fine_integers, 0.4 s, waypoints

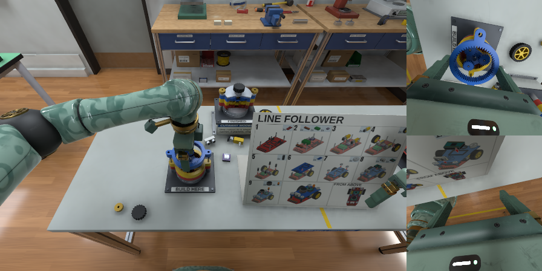R 298 -496 115, -11 0 -99, 1 -100 0, 110. L 447 46 127, 1 0 -100, 100 -6 1, 103. Base. Head 0 50. Camera 144 0 567, 64 0 -77, 0 -100 0
29846,-49599,11508,31339,119,-1744,11000,44654,4604,12734,22816,21452,52,10273,0,0,0,17,8725

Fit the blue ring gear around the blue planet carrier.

29843,-49594,11511,31338,119,-1742,11000,44547,4559,11911,22822,21446,54,9273,-4,-12,6,-9,8745
